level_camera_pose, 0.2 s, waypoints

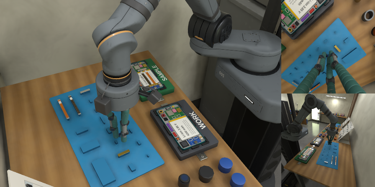R -52 603 497, 0 100 0, 48 0 -87, 14. Base. Camera 648, 0 67 74, 100 0 0
R487651374500600500548500413014 B500500500

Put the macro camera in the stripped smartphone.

R497648379500600500546500411011
